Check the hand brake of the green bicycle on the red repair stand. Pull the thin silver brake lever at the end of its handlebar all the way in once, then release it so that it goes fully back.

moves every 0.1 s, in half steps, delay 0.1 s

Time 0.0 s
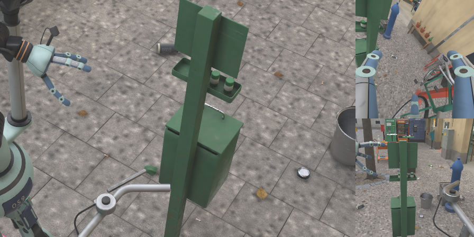C548 R457795553590542490494488401142t500418647i571541647m429541647e318797555

hold
R512504491499500504500
R533508476497500513500
R557512462493502522500
R575518452490504529500
R581522443491504531500
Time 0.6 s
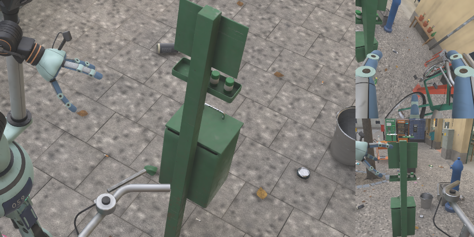C548 R465797547584552487495484401142t500418647i571541647m429541647e327791565

R582522438491502533500
R580522439491502533500
R581524441491504531500
R578526439491504531500
R578528437489504531500
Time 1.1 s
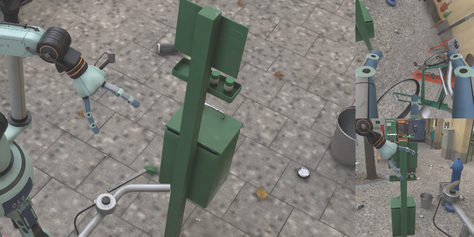C548 R486804530564574480499475403142t500418647i571541647m429541647e361777564

R576530440488504529500
R575532440490504529500
R565530444490504527500
R553528453493504522500
R536520469495502515500
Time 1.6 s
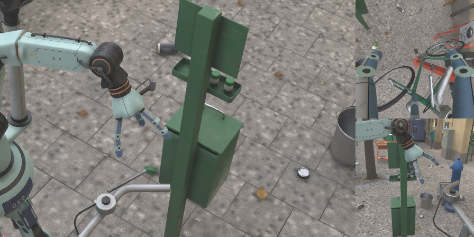C548 R505813513540587472505467406142t500418647i571541647m429541647e396778555

R522512481496502509500
R512506489497502505500
R503502495498500502500
hold
hold
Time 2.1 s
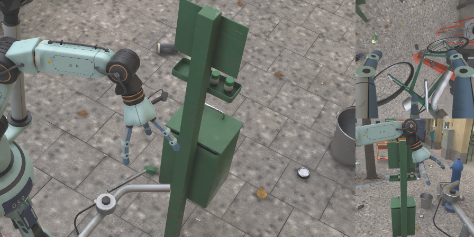C548 R509815509533589470507466406142t500418647i571541647m429541647e408781552

R500502500
R507510494
R513516487
R518520481
R520518479
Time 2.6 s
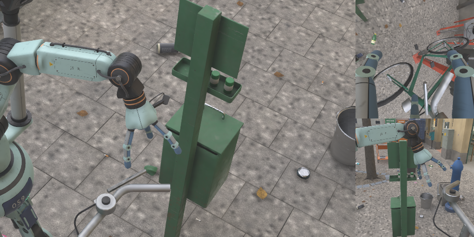C548 R511818507534589470506466406142t500418647i571541647m429541647e409782551

R519512477
R517508478
R521504477
R525502474
R526500469
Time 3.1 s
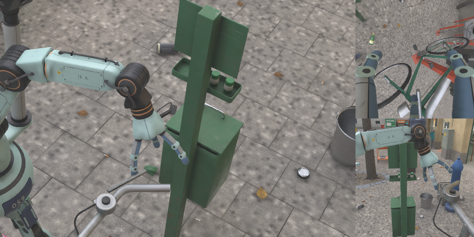C548 R517820501534589470506466406142t500418647i571541647m427539646e415785548

R525500466
R524502462m504503501
R521502458
R517502459m507508501
R516504462
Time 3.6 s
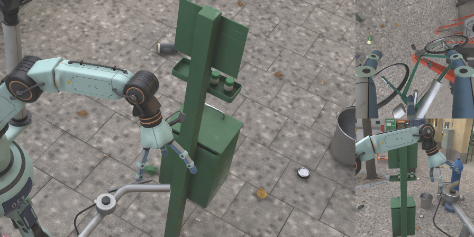C548 R522820493533589469504466406142t500418647i571541647m423530646e424790543

R513504466m509514501
R510504471m509517501
Rm509520501
Rm510523500
R508506482m510525500
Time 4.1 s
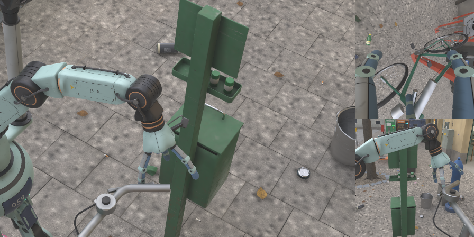C548 R523820490532589469502466406142t500418647i571541647m424526647e428793541

Rm511527499
R507506484m511528499
R503504495m512529498
R499504506m512530497
R494502518m512528496
R488500529m511526496
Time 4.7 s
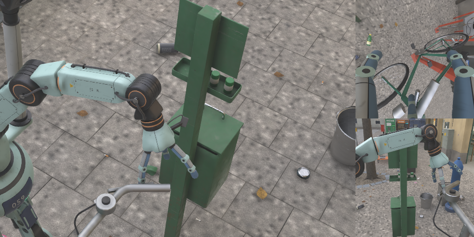C548 R522820492532589469502467406142t500418647i571541647m426534647e426792542

R480498531m511525496
R477494532m511523496
R471488535m510520496
R462482541m509518496
R452466552m506513497
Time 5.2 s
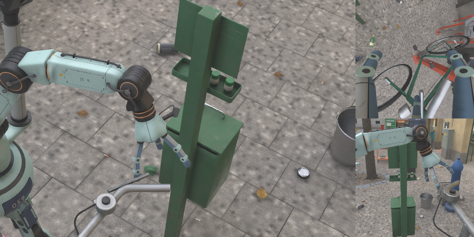C548 R517821502534589470503467406142t500418647i571541647m432549646e415785548

R446452560m504508498
R448442559m496490503
R453434554m492482504
R465438543m492483503
R476452530m495489501
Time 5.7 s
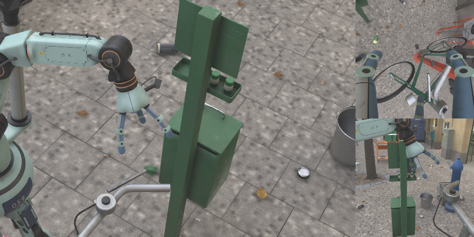C548 R503807517534589470506466406142t500418647i571541647m434552645e402779555

R487474513
hold
hold
R502500500
hold
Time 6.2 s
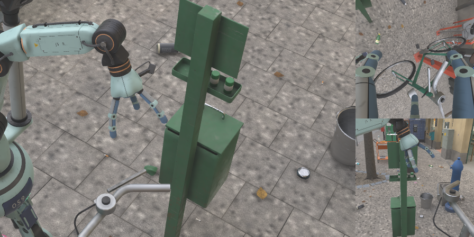C548 R500801520534589470507466406142t500418647i571541647m429541647e401779555

hold
hold
hold
hold
hold
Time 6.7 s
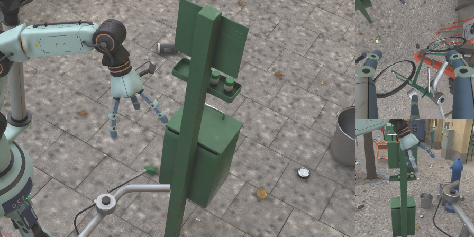C548 R500801520534589470507466406142t500418647i571541647m429541647e401779555

hold
hold
hold
hold
hold
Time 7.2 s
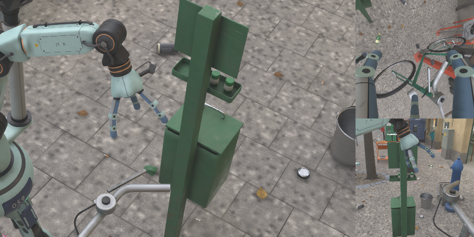C548 R500801520534589470507466406142t500418647i571541647m429541647e401779555

done
